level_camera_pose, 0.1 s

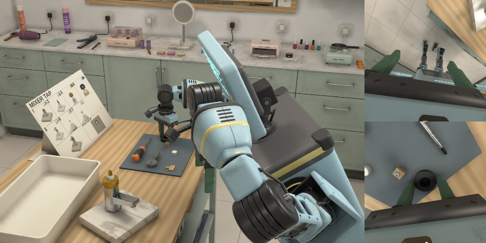R -84 940 1737, -1 100 -1, -68 0 74, 50. L 47 612 932, 0 100 0, -16 0 99, 110. Base. Camera 1825, -1 45 90, 100 1 0
R479735684499600499432500574050 L512653483500600500484500599110 B500500500

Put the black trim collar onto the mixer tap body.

R479733684499600500432499574040
